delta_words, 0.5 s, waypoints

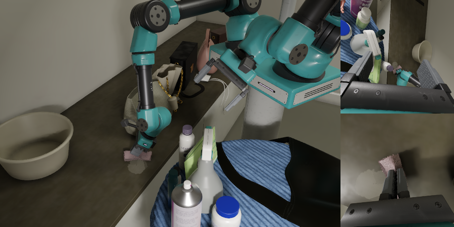R -144 880 1044, -51 86 -1, -1 0 100, 5. L 109 418 724, -67 69 -26, -71 -51 49, 94. Camera 903, 0 55 83, 100 0 0

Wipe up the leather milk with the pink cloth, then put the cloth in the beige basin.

R left 4 up 38 away 1 tipaway 0 close 5 L right 0
